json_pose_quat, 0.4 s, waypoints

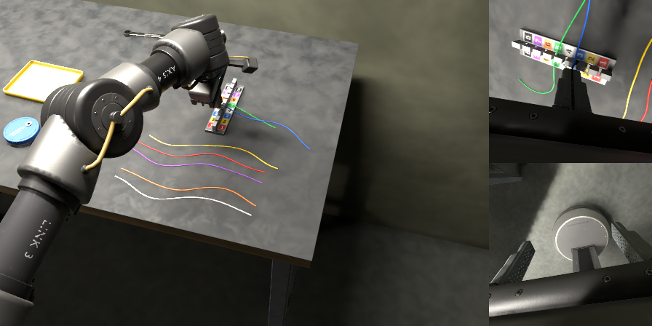R 456 0 992, 0 0 -100, 0 -100 0, 110. L 619 717 900, 22 22 -95, -67 -67 -31, 1. Camera 308 15 1602, 30 57 -77, 87 -49 -1
{"right": {"position": [0.456, 0.000, 0.992], "rotation": [0.001, 1.000, 0.000, 0.000], "gripper": 0.110}, "left": {"position": [0.619, 0.717, 0.900], "rotation": [0.145, -0.913, 0.377, -0.060], "gripper": 0.001}}

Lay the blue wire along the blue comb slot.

{"right": {"position": [0.457, 0.000, 0.992]}, "left": {"position": [0.604, 0.731, 0.880], "rotation": [0.145, -0.912, 0.378, -0.059], "gripper": 0.000}}
